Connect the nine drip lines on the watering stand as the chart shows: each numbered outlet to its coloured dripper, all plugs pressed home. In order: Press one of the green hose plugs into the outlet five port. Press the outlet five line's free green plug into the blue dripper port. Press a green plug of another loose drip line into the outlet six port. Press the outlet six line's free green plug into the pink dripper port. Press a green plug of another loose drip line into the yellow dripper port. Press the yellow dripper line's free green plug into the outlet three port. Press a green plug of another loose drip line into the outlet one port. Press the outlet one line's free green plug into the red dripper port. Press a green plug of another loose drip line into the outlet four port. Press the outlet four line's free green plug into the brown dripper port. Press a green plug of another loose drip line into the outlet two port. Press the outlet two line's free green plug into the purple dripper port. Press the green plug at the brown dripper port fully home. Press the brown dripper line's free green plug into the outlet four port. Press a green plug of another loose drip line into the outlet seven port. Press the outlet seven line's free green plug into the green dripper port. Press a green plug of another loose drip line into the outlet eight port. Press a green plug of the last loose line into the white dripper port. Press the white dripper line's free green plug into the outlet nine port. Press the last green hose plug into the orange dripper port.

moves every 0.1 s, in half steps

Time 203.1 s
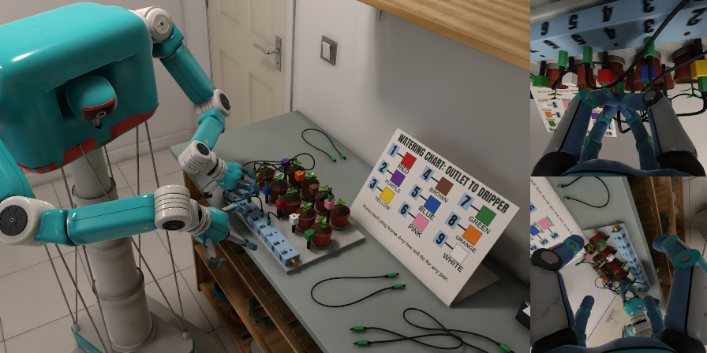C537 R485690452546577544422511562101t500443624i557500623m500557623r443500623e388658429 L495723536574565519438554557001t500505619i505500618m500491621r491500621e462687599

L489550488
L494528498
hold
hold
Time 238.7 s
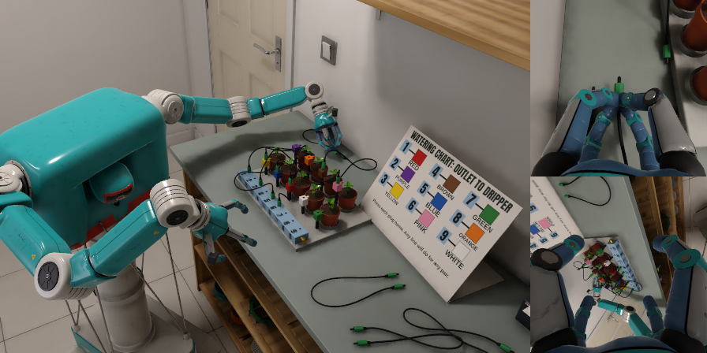C537 R485687452546577544422511562101t500443624i557500623m500557623r443500623e402689422 L564737619530572437459451423001t500506618i505500618m500491621r490500621e477714641

R496458502e497460503 L497458500e501464496
R497452500e497454503 L497450500e501460496
R499444502e501448506 L499444502e501456498
R499446502e499452504 L500448500e501456498
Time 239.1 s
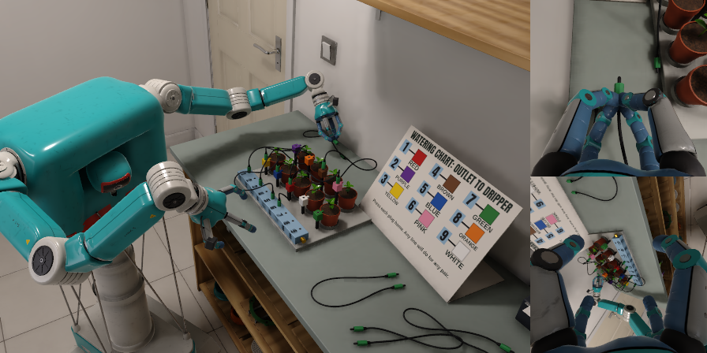C537 R485676452546577544422511562101t500443624i557500623m500557623r443500623e402679423 L563726619530572437459451423001t500506618i505500618m500491621r490500621e477705641

R499454502e497456503 L499454502e501460498
R500460500e497462503 L499460502e500462497
R499458502e497462503 L497458500e500462497
R499456502e497458503 L498456499e500460497
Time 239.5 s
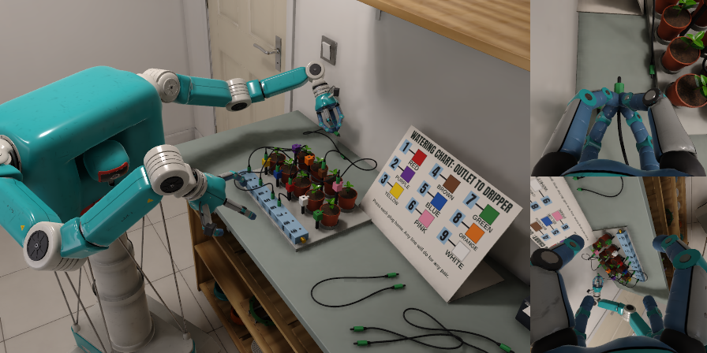C537 R485668452546577544422511562101t500443624i557500623m500557623r443500623e401670424 L563718619530572437459450423001t500506618i505500618m500491621r490500621e477697640

R497456500e499458502 L500456500e500458497
R497458500e499460502 L499458502e500460497
R499458502e499460502 L499458502e500460497
R499456502e499458502 L497456500e500460497
